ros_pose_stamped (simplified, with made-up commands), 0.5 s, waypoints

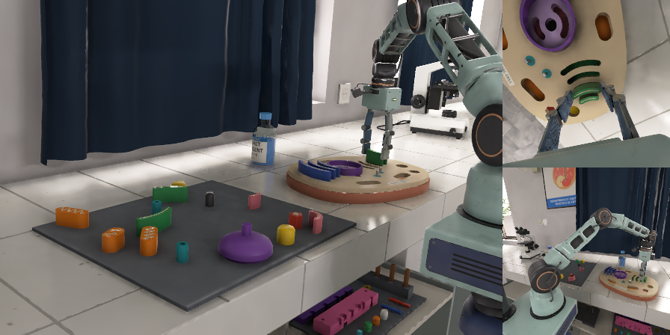R 499 -416 81, 0 0 -100, 96 -28 0, 63. Base. Camera -204 952 400, 63 -73 -25, -75 -66 5
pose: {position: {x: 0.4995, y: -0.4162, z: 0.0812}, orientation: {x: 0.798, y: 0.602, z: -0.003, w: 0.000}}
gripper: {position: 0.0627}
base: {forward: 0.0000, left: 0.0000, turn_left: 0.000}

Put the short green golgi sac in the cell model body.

pose: {position: {x: 0.4995, y: -0.4162, z: 0.0711}, orientation: {x: 0.799, y: 0.602, z: -0.003, w: 0.000}}
gripper: {position: 0.0532}
base: {forward: -0.0002, left: 0.0001, turn_left: 0.000}
